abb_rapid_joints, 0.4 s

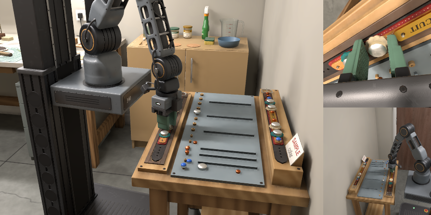R joints 26 27 132 0 20 -10, 354 -143 32, 0 0 -100, 28 96 0, 30. Torso joints 526. Base. Camera 654 -1089 528, -29 87 -41, 95 32 -1
MoveAbsJ [26.0,27.5,132.1,0.5,20.5,-10.2], vmax, fine, tool0;
g_MoveTo 30.0;
Set_torso [525.6];
Set_base [0.0,0.0,0.0];

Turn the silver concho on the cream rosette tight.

MoveAbsJ [26.0,27.5,132.1,0.5,20.5,-12.8], vmax, fine, tool0;
g_MoveTo 14.0;
Set_base [-0.1,0.0,0.0];
